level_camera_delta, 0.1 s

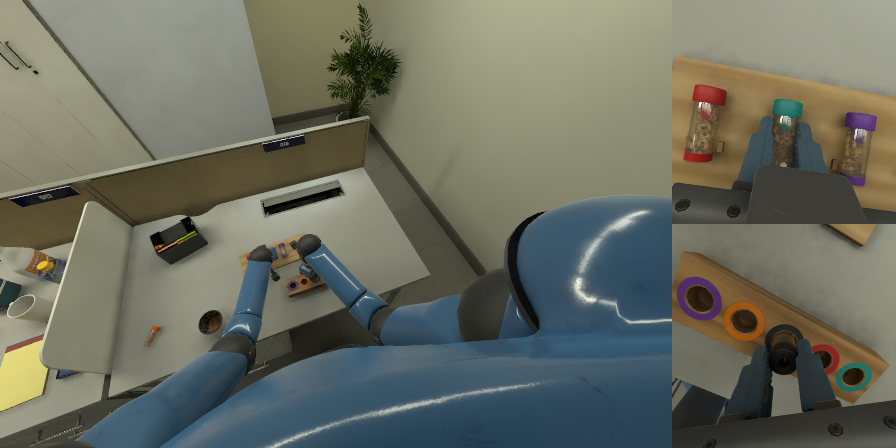R -82 848 344, 0 100 0, 50 0 87, 26. L -293 894 445, -20 86 46, 92 0 39, 22. Base. Camera 922, 0 83 56, 100 0 0

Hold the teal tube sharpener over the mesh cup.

R500501500500500500515 L499481498499502499493 B500500500
